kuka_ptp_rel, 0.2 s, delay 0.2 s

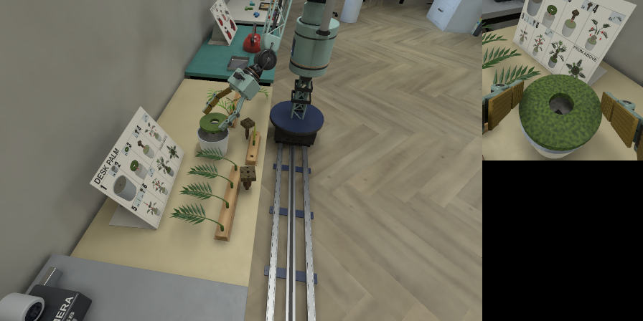R joints -73 62 85 -125 28 -33, 490 1037 913, 58 56 -60, 69 -72 -1, 130. Torso joints 193. Base. Camera 241 1908 1583, 9 -68 -72, -99 -16 2

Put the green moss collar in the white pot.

PTP_REL {A1 0.03, A2 0.82, A3 -0.51, A4 -0.48, A5 0.17, A6 0.51}
GRIP(120.7)
